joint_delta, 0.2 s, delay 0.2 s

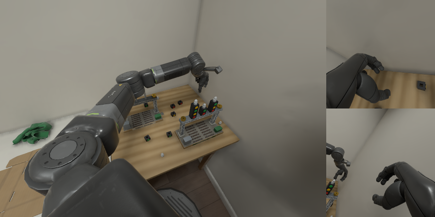R joints 48 20 4 136 57 -88 11, 435 -131 407, 54 49 -69, 55 41 73, 31, tips 14 23 124, 24 70 125, 6 70 125, -10 40 66, -22 39 59. L joints 82 39 -73 73 58 -64 43, 669 248 164, 2 -9 -100, -100 -10 -1, 50, tips 15 -15 125, 24 -80 126, 6 -80 125, -10 -40 66, -21 -39 60. Torso joints 258. Base. Head 40 43. Camera 91 54 588, 51 47 -73, 64 -77 -5

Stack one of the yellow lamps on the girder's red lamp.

R500500500500500500500501t500500500i500501500m500500500r500500500l501500500 L424512537491616639307502t500501500i500499500m500499500r500500500l500499500 B500500500 E499500
